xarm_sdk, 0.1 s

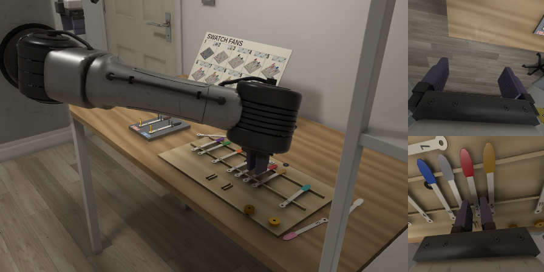R 482 -333 46, 0 0 -100, 2 -100 0, 18. L 332 443 304, 0 0 -100, 0 -100 0, 94. Base. Camera -146 -890 538, 56 70 -44, 78 -63 0
right.set_servo_cartesian([481.7, -332.5, 45.9, -180.0, 0.0, 1.2])
right.set_gripper_position(161)
left.set_servo_cartesian([331.6, 442.9, 304.2, 180.0, 0.0, 0.0])
left.set_gripper_position(850)
base.move(0.0, 0.0, 0.0)

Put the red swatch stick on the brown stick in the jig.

right.set_servo_cartesian([482.8, -332.7, 42.3, -180.0, 0.0, 1.2])
base.move(0.0, 0.2, 0.0)
